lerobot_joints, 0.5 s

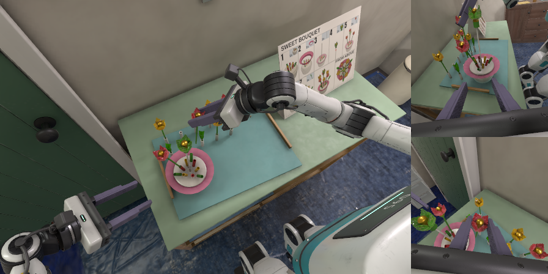R joints 60 -3 -51 91 -144 81 34, 546 168 242, 49 54 -68, 60 -78 -18, 37. L joints 39 82 -48 75 -37 80 -95, 438 405 167, 21 -80 -56, -97 -25 0, 60. Torso joints 354. Camera 224 293 765, 43 -20 -88, -46 -89 -2
{"right_j1.pos": 60.4, "right_j2.pos": -3.4, "right_j3.pos": -51.4, "right_j4.pos": 90.6, "right_j5.pos": -143.8, "right_j6.pos": 80.8, "right_j7.pos": 34.0, "right_grip.pos": 29, "left_j1.pos": 38.8, "left_j2.pos": 82.3, "left_j3.pos": -47.6, "left_j4.pos": 75.2, "left_j5.pos": -36.7, "left_j6.pos": 80.2, "left_j7.pos": -95.3, "left_grip.pos": 47, "t1.pos": 354.2}

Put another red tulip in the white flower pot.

{"right_j1.pos": 60.7, "right_j2.pos": -4.5, "right_j3.pos": -55.2, "right_j4.pos": 98.8, "right_j5.pos": -148.2, "right_j6.pos": 86.5, "right_j7.pos": 55.0, "right_grip.pos": 24, "left_j1.pos": 38.9, "left_j2.pos": 82.4, "left_j3.pos": -47.6, "left_j4.pos": 75.4, "left_j5.pos": -36.7, "left_j6.pos": 80.2, "left_j7.pos": -95.1, "left_grip.pos": 47, "t1.pos": 353.2}
